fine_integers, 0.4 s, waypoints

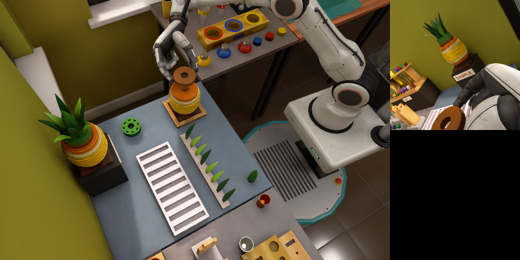R 554 -285 213, -9 95 -31, 100 10 -1, 45, tips 21 22 177, 21 112 178, 9 64 89, -14 61 79, -31 59 72. Base. Camera 793 313 982, -22 -43 -88, -92 39 4
55380,-28459,21307,-13579,-14829,-9761,4463,2088,2182,17687,2100,11180,17805,883,6369,8908,-1414,6068,7941,-3116,5930,7191,0,0,0

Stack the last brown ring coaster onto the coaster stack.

55429,-28482,18427,-13584,-14913,-9819,2955,2179,3843,17491,2270,9430,17602,886,6372,8899,-1458,6069,7939,-3044,5896,7237,-14,25,2
